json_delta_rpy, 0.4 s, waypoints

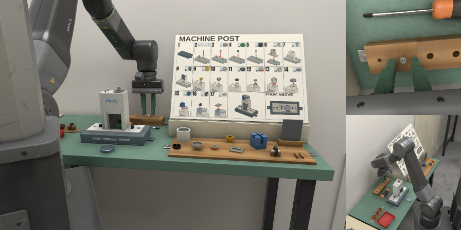R 384 -380 48, 0 0 -100, 52 85 0, 23. Camera -490 -96 303, 88 -39 -28, -40 -91 -1

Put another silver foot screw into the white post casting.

{"arm": {"position": {"x": -0.4, "y": -0.6, "z": -5.8}, "rotation": {"roll": -0.1, "pitch": -0.1, "yaw": 0.0}, "grip": 0.00}}
